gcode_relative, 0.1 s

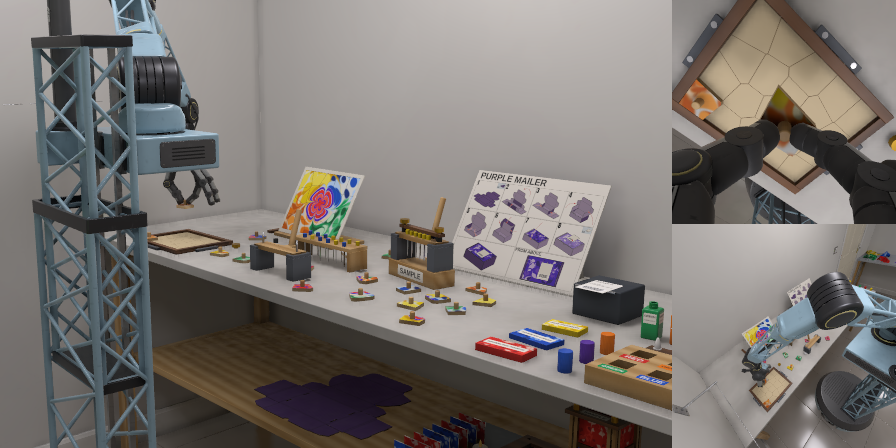R 469 613 144, -1 -1 -100, 69 -72 0, 7, tips 0 -16 176, 30 96 176, 0 14 178, -30 96 176. Camera -823 -1824 583, 61 77 -19, 79 -62 0

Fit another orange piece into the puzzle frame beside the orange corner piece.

G91 G1 X-12.4 Y17.0 Z-12.9 A0.0 B0.0 C-2.9 S0.0
